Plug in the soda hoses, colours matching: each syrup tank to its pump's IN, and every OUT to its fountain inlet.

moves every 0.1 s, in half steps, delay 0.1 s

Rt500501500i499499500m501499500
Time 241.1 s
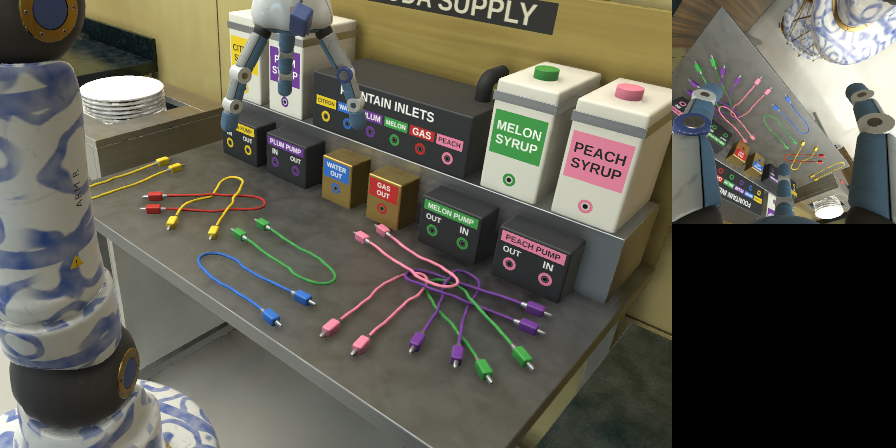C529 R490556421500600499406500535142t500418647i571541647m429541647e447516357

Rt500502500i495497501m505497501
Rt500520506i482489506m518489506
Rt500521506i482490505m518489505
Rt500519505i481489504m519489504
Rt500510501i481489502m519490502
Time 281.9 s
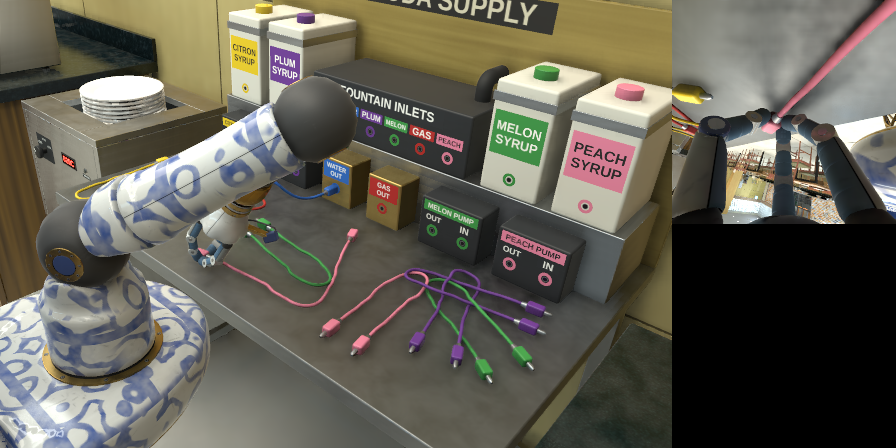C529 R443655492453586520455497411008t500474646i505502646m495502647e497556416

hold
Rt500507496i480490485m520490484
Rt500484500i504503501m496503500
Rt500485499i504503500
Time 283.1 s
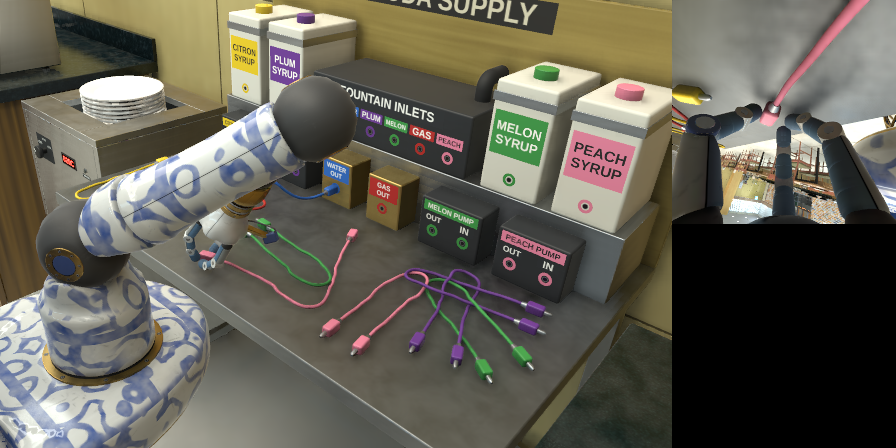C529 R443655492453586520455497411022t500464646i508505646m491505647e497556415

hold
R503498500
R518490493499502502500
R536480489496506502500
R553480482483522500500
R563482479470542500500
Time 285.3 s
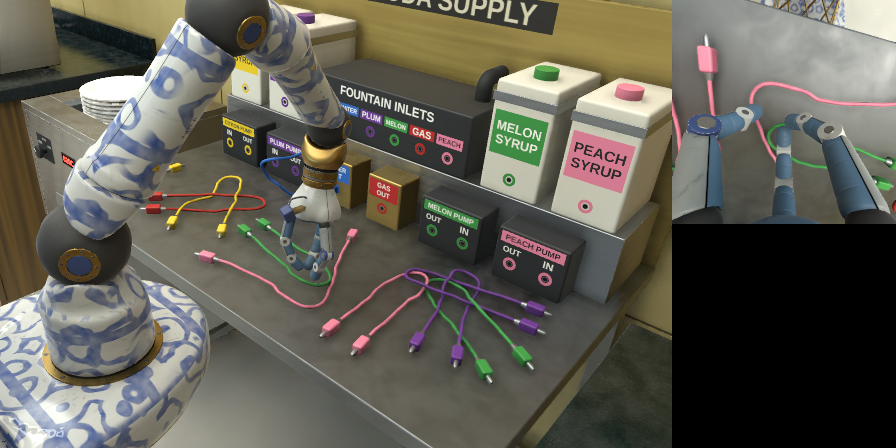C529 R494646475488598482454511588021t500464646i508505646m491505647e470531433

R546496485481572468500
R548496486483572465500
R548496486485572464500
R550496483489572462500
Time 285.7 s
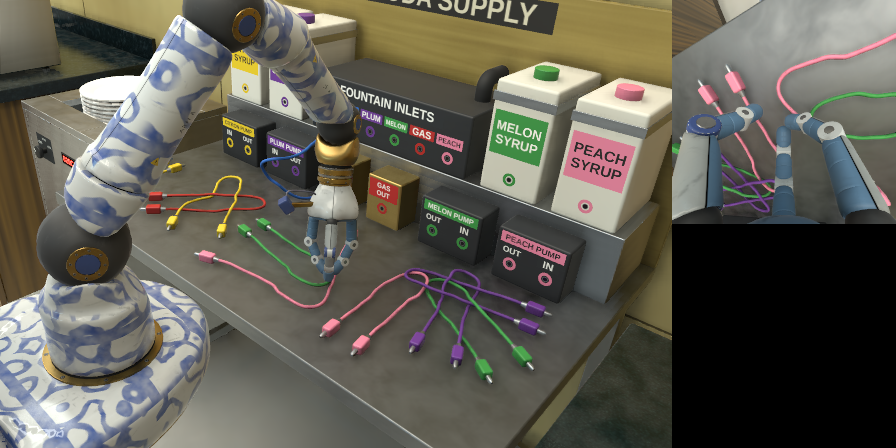C529 R505645471499596472510528595021t500464646i508505646m491505647e468532439

R553496482490570460500
R555494483491570458500
R559496484492568457500
R564496481495566456500e512518524
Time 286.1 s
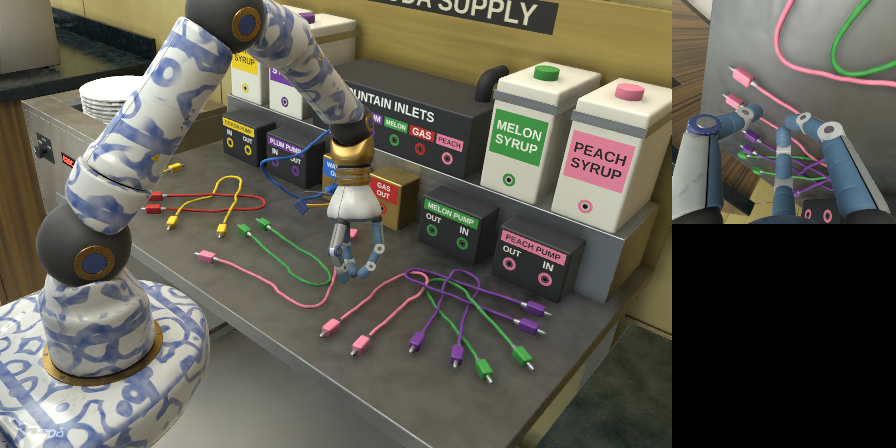C529 R516643467508592462564525573021t500464646i508505646m491505647e468534445

R572494477496562455500
R583494472498556459500
R599492467500534473500
R617492460501512488500
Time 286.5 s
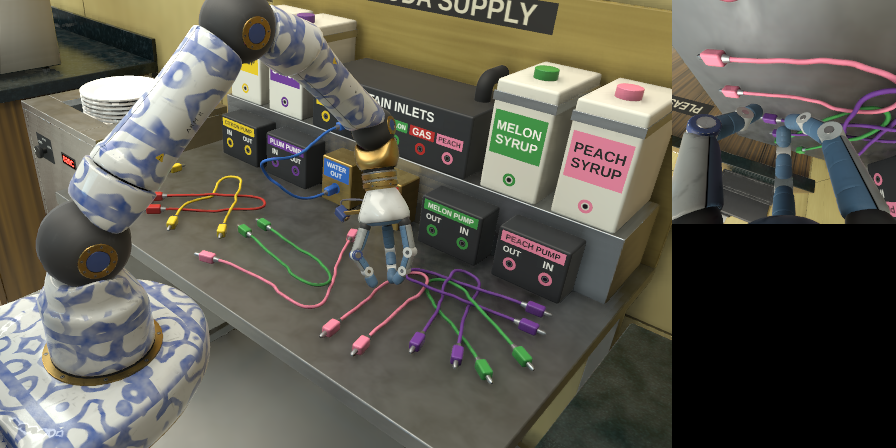C529 R532642462517587453594501535021t500464646i508505646m491505647e471539450

R625492456500502497500
R624492458
R610492462
R591494468
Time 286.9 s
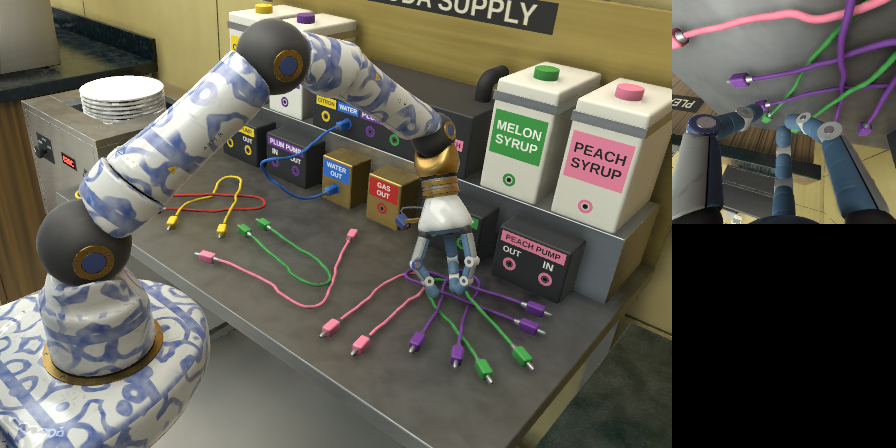C529 R558640454517586452596497529021t500464646i508505646m491505647e483549449

R562496477
R538498486
R516500495
R506500499
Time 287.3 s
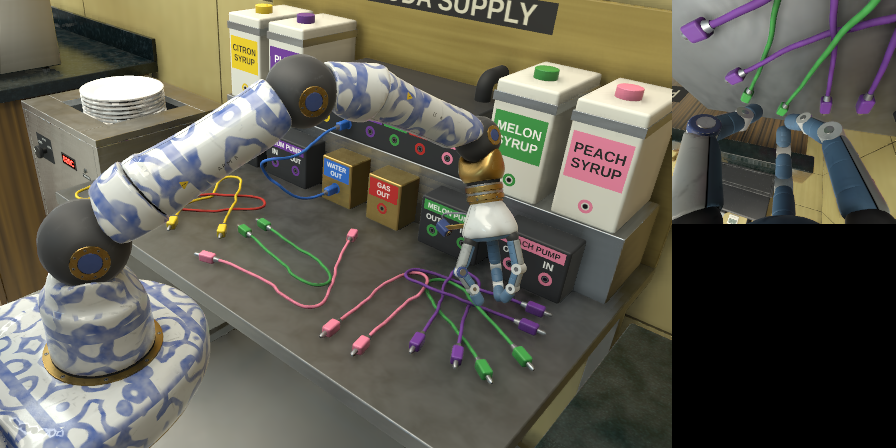C529 R572639449518586452596497529021t500464646i508505646m491505647e491559447

hold
hold
B500496500
B500486500
B500473500
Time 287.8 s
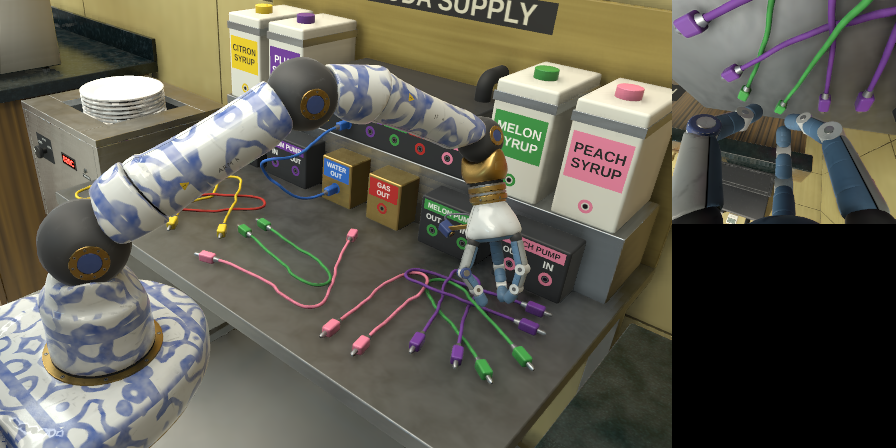C529 R573639448518586452595496530021t500464646i508505646m491505647e492559447

B500464499
B500462499
B500468500
B500480500
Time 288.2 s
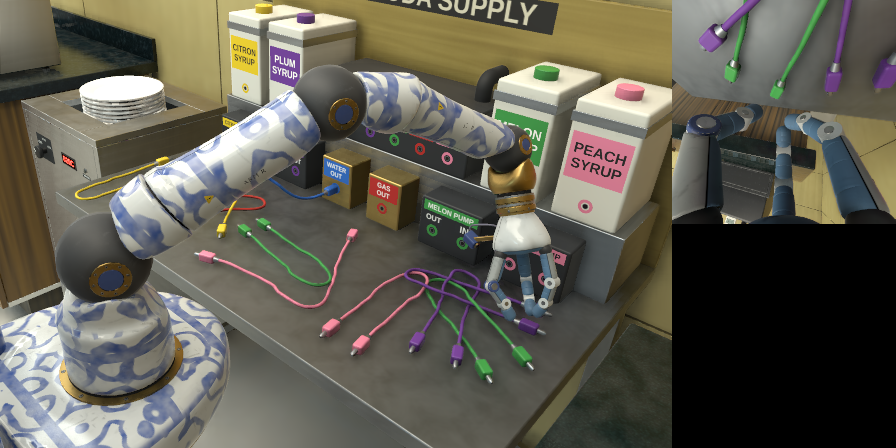C529 R584640439518586452596496529021t500464646i508505646m491505647e502559437

hold
hold
hold
hold
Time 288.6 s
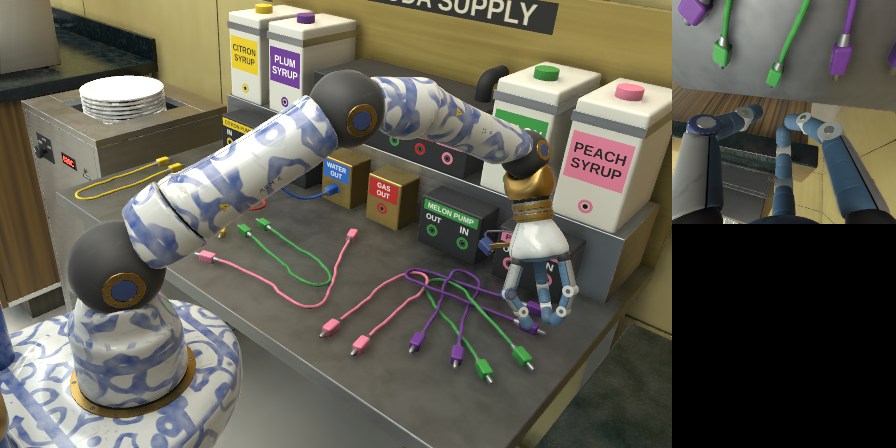C529 R587639435518586452596496529021t500464646i508505646m491505647e506559434

hold
hold
R493512500502498501500
R486528499502494501500
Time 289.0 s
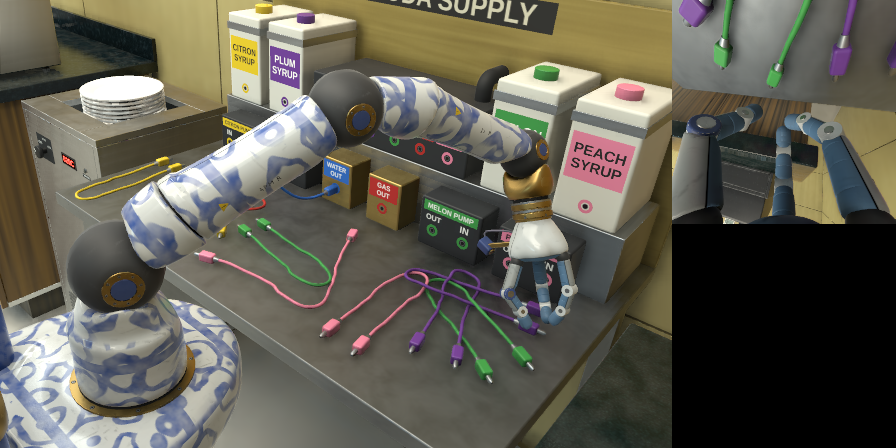C529 R587639435518586452596496529021t500464646i508505646m491505647e506559434

R481540498503490502500
R482548501504488501500
R487550500504490501500
R493544500503494502500
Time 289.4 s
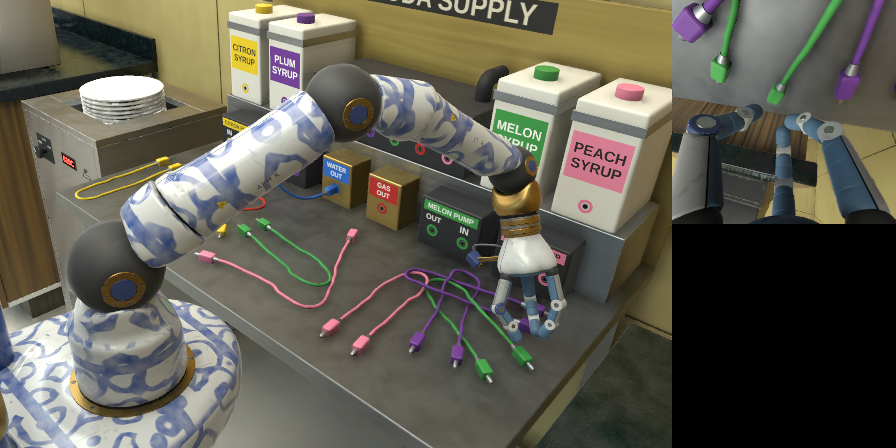C529 R584648435520587455594497535021t500464646i508505646m491505647e505557434

R496534499
R498522499
hold
R500502500
